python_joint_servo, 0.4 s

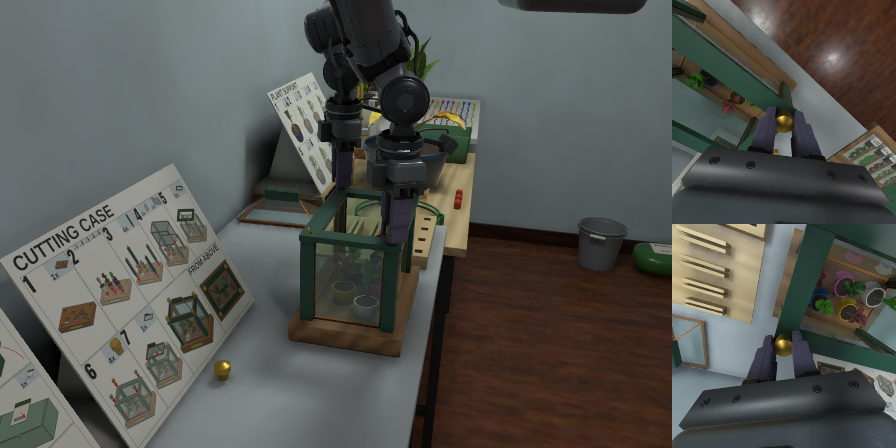R joints 72 18 -106 103 -72 -21 153, 354 -51 212, 0 0 -100, -35 94 0, 25. L joints 82 38 -130 130 -56 -32 -164, 243 193 211, 0 0 -100, -38 93 0, 25. Torso joints 658. Base. Camera 244 1056 571, 10 -92 -38, -99 -12 3
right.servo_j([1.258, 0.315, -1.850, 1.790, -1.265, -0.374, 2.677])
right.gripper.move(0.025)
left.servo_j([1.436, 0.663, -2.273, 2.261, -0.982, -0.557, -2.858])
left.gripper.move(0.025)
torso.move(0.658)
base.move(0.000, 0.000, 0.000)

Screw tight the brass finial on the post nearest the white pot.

right.gripper.move(0.040)
left.gripper.move(0.040)
